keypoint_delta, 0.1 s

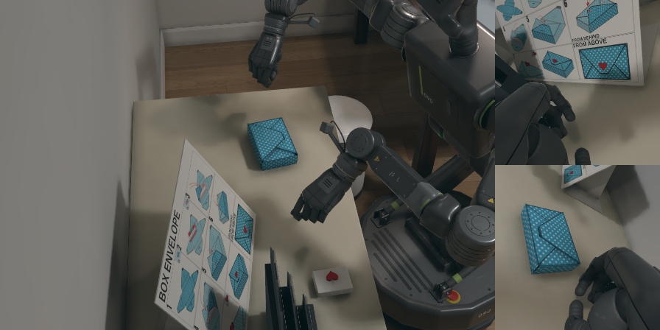R 19 1257 1477, -2 100 -5, -43 -5 -90, 0, tips 18 36 106, 19 58 108, 6 43 74, -10 40 66, -22 39 60. L 103 1282 1034, -16 99 4, 77 10 63, 22, tips 17 -21 106, 17 -73 107, 6 -44 74, -9 -40 66, -21 -39 60. Camera 1352, -2 73 68, 100 3 0

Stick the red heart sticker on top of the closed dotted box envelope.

R500501500501500501501500501t500501500i500500500m500500500r500500500l500500500 L510499451513502497509503488t500501500i500500500m500500500r500500500l500500500
